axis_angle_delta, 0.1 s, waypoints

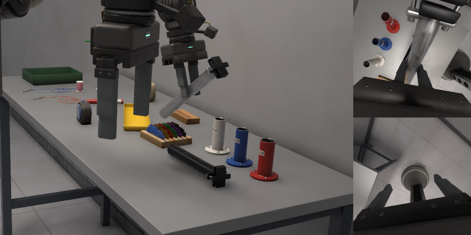R 455 -44 299, 0 0 -100, 0 -100 0, 110. L 391 576 207, 25 -8 -96, -51 -86 -6, 26. Base. Camera 685 -666 478, -25 93 -26, 96 27 6

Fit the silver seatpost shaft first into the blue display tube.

right position: 0.0 0.0 0.1; rotation: -0.32 -0.95 0.04 0.1
left position: 4.7 3.7 2.9; rotation: -0.43 -0.85 0.31 15.3; gripper: 0.0
base: 0.0 0.0 0.0
